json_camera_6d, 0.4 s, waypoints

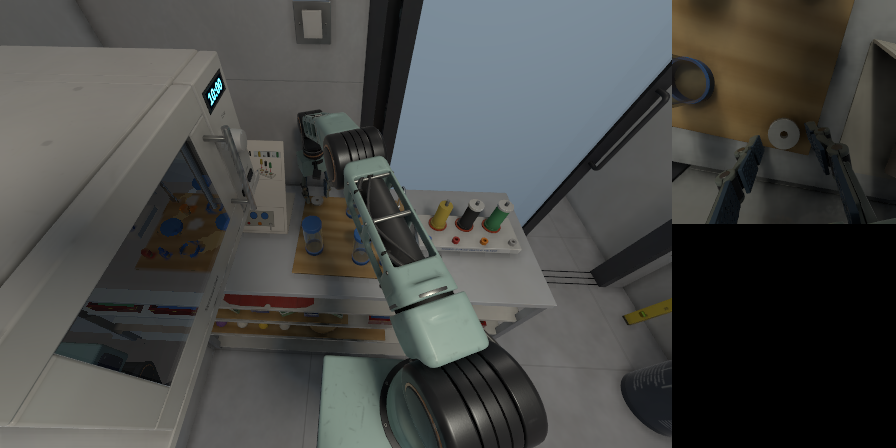R -68 -105 978, 0 61 79, -91 32 -25, 60. Base. Camera 760, 0 -61 -79
{"arm": {"position": [-0.068, -0.105, 0.978], "rotation": [0.409, 0.723, -0.556, -0.912, 0.323, -0.252], "gripper": 0.060}, "base": [0.000, 0.000, 0.000]}

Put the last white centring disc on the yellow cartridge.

{"arm": {"position": [-0.068, -0.094, 0.994], "rotation": [0.410, 0.725, -0.554, -0.912, 0.323, -0.252], "gripper": 0.060}, "base": [0.000, 0.000, 0.000]}
